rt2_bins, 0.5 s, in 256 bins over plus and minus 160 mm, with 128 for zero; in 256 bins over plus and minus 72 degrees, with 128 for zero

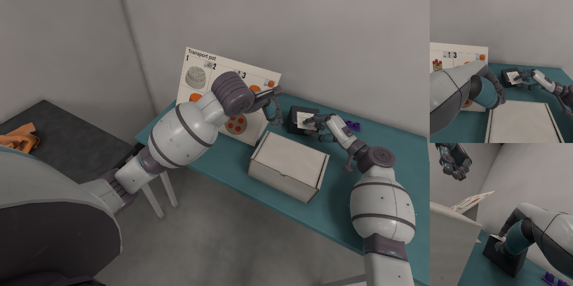R 808 -18 79, 31 75 -59, 41 45 79, 6, tips 22 39 153, 24 76 155, 9 55 93. L 643 87 199, 15 -55 -82, -96 -27 1, 0, tips 21 -50 153, 26 -67 155, 9 -54 85. Base. Head 29 50. Camera 121 37 674, 56 31 -77, 48 -88 0

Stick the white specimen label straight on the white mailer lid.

0 128 128 128 128 128 128 255 128 132 128 129 124 128 128 128 128 130 127 125 128 128 128 255 128 128 128 128 128 128 128 128 128 128 128 128 128 128
